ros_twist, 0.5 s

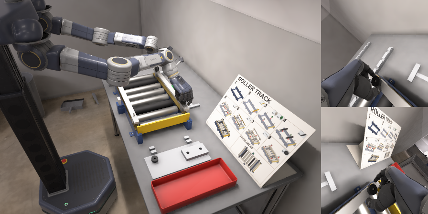R 667 -275 128, 0 0 -100, 48 -88 0, 32, tips 15 14 124, 15 79 125, 6 44 74, -10 40 66, -21 39 59. L 662 111 126, 0 0 -100, -42 -91 0, 13, tips 16 -27 124, 15 -66 125, 7 -43 70, -10 -40 62, -21 -39 56. Base. Camera 233 -1084 794, 28 74 -61, 93 -36 -1

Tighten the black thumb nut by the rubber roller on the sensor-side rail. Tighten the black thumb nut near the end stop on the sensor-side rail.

right_twist: {linear: {x: 0.000, y: 0.000, z: 0.000}, angular: {x: 0.00, y: 0.00, z: 0.00}}
right_gripper: {position: 0.033}
right_thumb: {thumb_x: 0.000, thumb_y: 0.000, thumb_z: 0.000}
right_index: {index_x: 0.000, index_y: 0.000, index_z: 0.000}
right_middle: {middle_x: 0.000, middle_y: 0.000, middle_z: 0.000}
right_ring: {ring_x: 0.000, ring_y: 0.000, ring_z: 0.000}
right_little: {little_x: 0.000, little_y: 0.000, little_z: 0.000}
left_twist: {linear: {x: 0.000, y: 0.000, z: 0.000}, angular: {x: 0.01, y: 0.00, z: -0.32}}
left_gripper: {position: 0.000}
left_thumb: {thumb_x: 0.000, thumb_y: 0.000, thumb_z: 0.000}
left_index: {index_x: 0.000, index_y: 0.000, index_z: 0.000}
left_middle: {middle_x: 0.000, middle_y: 0.000, middle_z: -0.009}
left_ring: {ring_x: 0.000, ring_y: -0.002, ring_z: -0.007}
left_little: {little_x: -0.002, little_y: -0.004, little_z: -0.007}
cmd_vel: {linear: {x: 0.000, y: 0.000}, angular: {z: 0.000}}
